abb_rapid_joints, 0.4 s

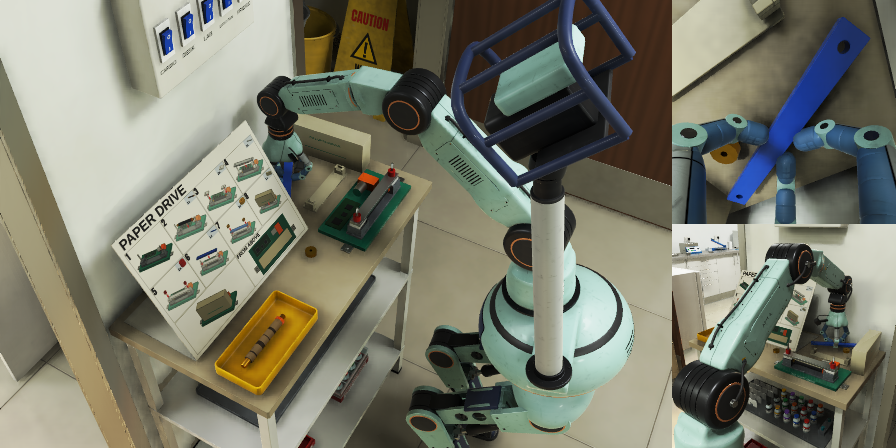R joints 10 35 69 2 65 -30, 582 -104 13, 0 0 -100, 94 33 0, 23, tips 0 -23 132, 14 10 131, -14 10 131. Torso joints 143. Base. Camera -7 1120 1272, 24 -65 -72, -94 -34 0
MoveAbsJ [10.1,35.3,68.5,2.0,64.8,-30.3], vmax, fine, tool0;
g_MoveTo 22.6;
Set_thumb [0.0,-23.4,132.1];
Set_index [13.7,10.3,130.7];
Set_middle [-13.9,10.4,130.8];
Set_torso [142.7];
Set_base [0.0,0.0,0.0];

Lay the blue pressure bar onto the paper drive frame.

MoveAbsJ [10.9,20.5,82.3,2.2,65.7,-22.8], vmax, fine, tool0;
g_MoveTo 7.8;
Set_thumb [0.0,-16.0,128.5];
Set_index [11.4,2.9,127.6];
Set_middle [-11.7,3.2,127.9];
